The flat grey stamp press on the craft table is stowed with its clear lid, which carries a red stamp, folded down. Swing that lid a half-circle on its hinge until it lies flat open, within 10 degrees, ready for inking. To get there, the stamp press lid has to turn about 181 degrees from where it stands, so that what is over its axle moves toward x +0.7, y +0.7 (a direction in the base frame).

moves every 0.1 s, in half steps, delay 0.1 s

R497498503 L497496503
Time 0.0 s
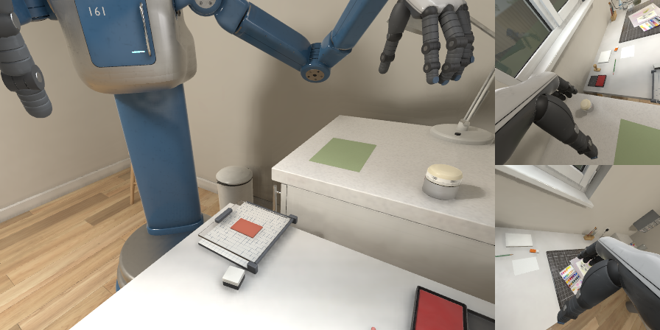C527 R449513296499600501517501401136t521485675i530648677m506649678r482650673l460647646e343493356 L590521404500600501482499598136t521515675i530352677m506351678r482350673l460353646e567525519

Li499500500m500502500
Li497500500m500527498r500515502l500503502
Li494500500m501563479r501559491l502532509
Li493500499m502578446r502584458l509576494
Lm503556439r503572424l510587454
R497496503 Lm502524456r501533433l506555433
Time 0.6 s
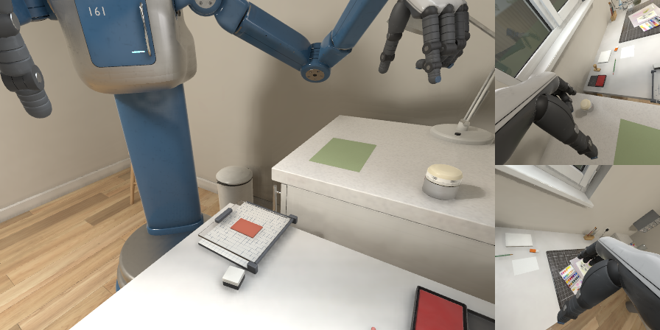C527 R449513296499600501517501401136t521485675i530648677m506649678r482650673l460647646e343493356 L590520404500600501482499598104t521516675i523354677m507427641r484426648l466411650e567525519

Lm501505483r501506464l502516451
Lm500502491l501499481
L497498500i499499500m500500493r501500498l501498493
L492504491499498498500t500497501i499502500
L486514478495494497500t500493501i500506500
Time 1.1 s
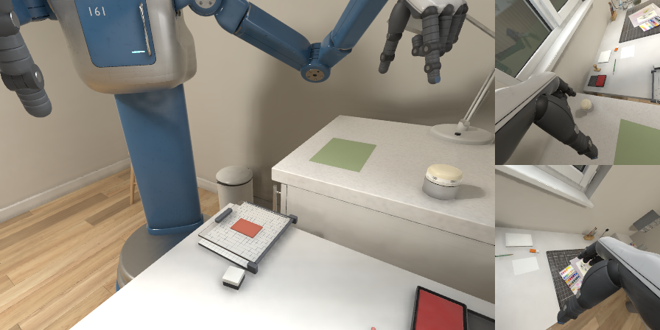C527 R449513296499600501517501401136t521485675i530648677m506649678r482650673l460647646e343493356 L590521404500600501482499598097t521516675i521356678m509439606r486443595l470445587e567525519

L475530461493490495500t500490501i500509500
L463544445489488494500t500489501i500509500
L450552435488486492500t500490500i500510500
L440556433488486492500t500490500i500510500
L434558435486486493500t500489500i500511500
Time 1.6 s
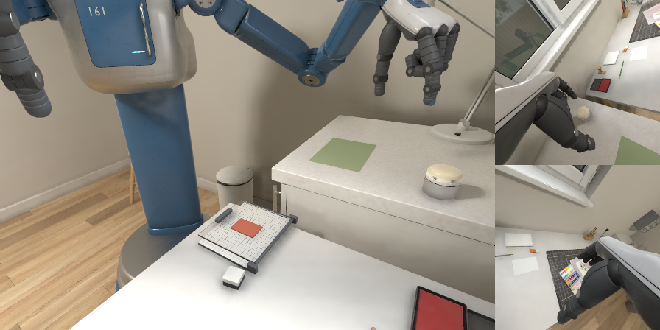C527 R449513296499600501517501401136t521485675i530648677m506649678r482650673l460647646e343493356 L582531390505600495472507596075t522500677i521371678m509438605r486443594l470444585e565529517

L429558439486486493500t500489500i500510500
L423558447486486493500t500489500i500511500
L417556453486486493500t500490500i500511500
L412556459486486493500t500490500i500511500
L408556463486486493500t500490500i500511500
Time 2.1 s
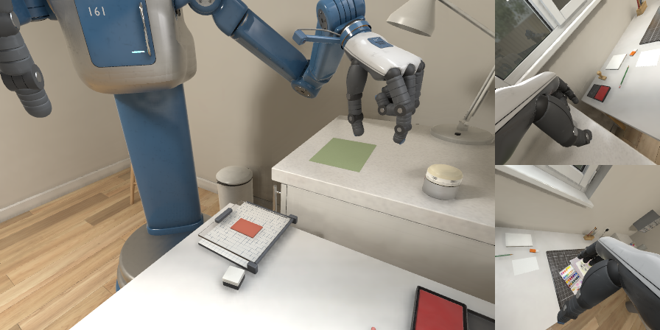C527 R449513296499600501517501401136t521485675i530648677m506649678r482650673l460647646e343493356 L564547375512598486460517590050t522484677i521388678m509438605r486443594l470444585e559539512

L404554469488488492500t500490500i500511500
L403552476489488494500t500490500i500511500
L401550483489486494500t500490500i500511500
L399550490489486494500t500490500i500511500
L398548495489486494500t500489500i500506500
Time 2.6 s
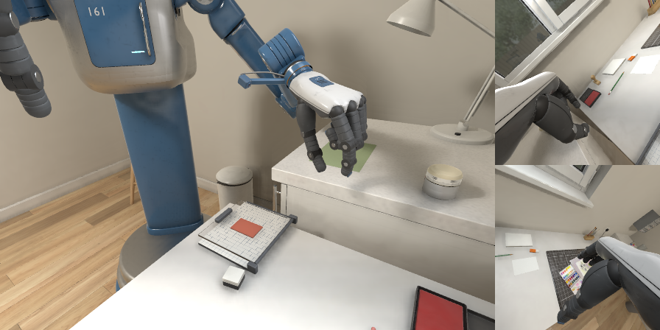C527 R449513296499600501517501401136t521485675i530648677m506649678r482650673l460647646e344493356 L540561367521595478450529582026t522469677i522405678m509438605r486443594l470444585e544556505

L398548501489486494500t500489500i500505500e414560489
L396546505489488494500t500491498i501511497m500500499r500500498l500500498e414554495
L397544512491488492500t499500500i500502500m500500501r500500499l500500499e411550500
L398544519492486494500t499500500m500500501e406544507
L397542525490486495500t500496499i500502499m500499500e405538513
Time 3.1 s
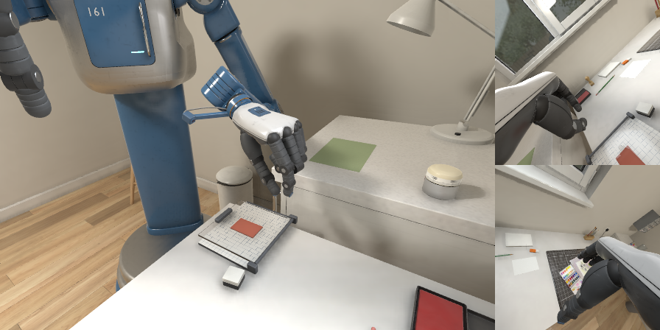C527 R449513296499600501517501401136t521485675i530648677m506649678r482650673l460647646e344493356 L514573368530591472443540571010t521458676i522414677m509439605r486443593l469444584e520572504

L398542532490486495500t502483496i502515495m500500496r500499497l501500497e409532520
L402540539492486494500t500499500i499498500m500499500r500500501l501500501e412528526
L407540548492486494500m500500501e415520533
L411538556492486494500l500500502e422512541
L422534559492486494500e433506542
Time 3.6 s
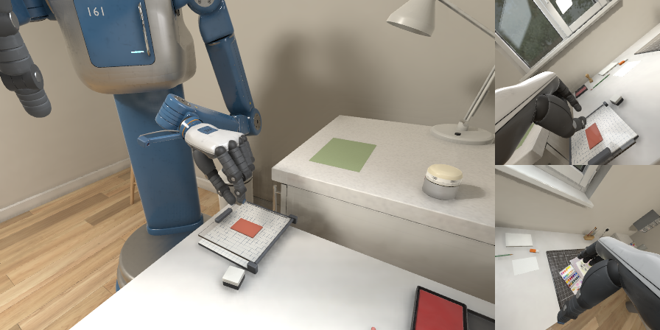C527 R449513296499600501517501401136t521485675i530648677m506649678r482650673l460647646e344493356 L489583378539587468437550559008t521454676i522413677m509438605r486443594l470444585e496580512

L438528556492486494500e445502537
L457522548493488495500
L473516539495490497500
L487510525
L496504511502498499500i500499500m499501500
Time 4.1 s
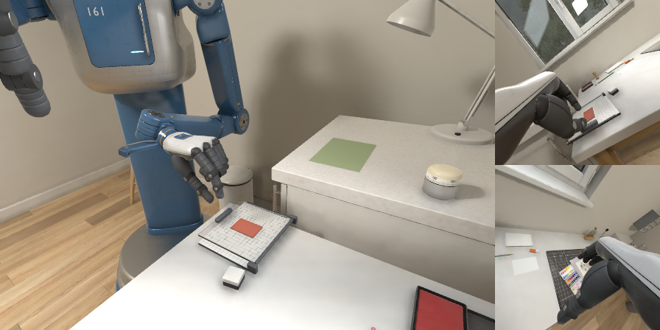C527 R448513296499600501517501401136t521485675i530648677m506649678r482650673l460647646e344493356 L476588390546582466434558548010t521456676i522412678m509438605r486443594l469444585e483580523

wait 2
Li500499500
hold
Li500499500
L498498504m499500500
Li500499500
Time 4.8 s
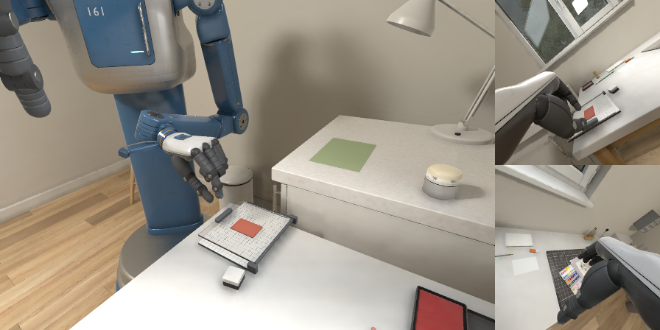C527 R449513296499600501517501401136t521485675i530648677m506649678r482650673l460647646e344493356 L476589391547582467434557548010t521456676i523412677m508438606r486443594l469444585e482580524

Li501499500
Lm499500499
hold
L501504502500498500500i500498501m499500499
L505528503i501498501
L510548502500496500500
